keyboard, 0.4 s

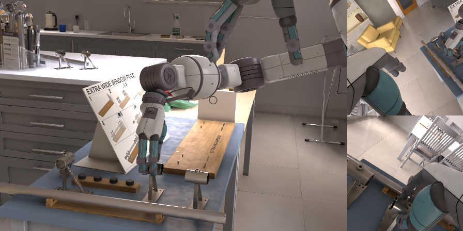R -45 440 1119, -1 100 0, -24 0 -97, 28, tips 22 35 153, 34 83 154, 9 83 154. L 148 88 786, 0 100 0, 97 0 -24, 119, tips 21 14 152, 34 -130 154, 9 -130 154. Base. Camera 533, 1 26 97, 100 -3 0

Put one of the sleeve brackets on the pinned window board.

R> r23 x15 thumb 0 1 0 index 0 -1 0
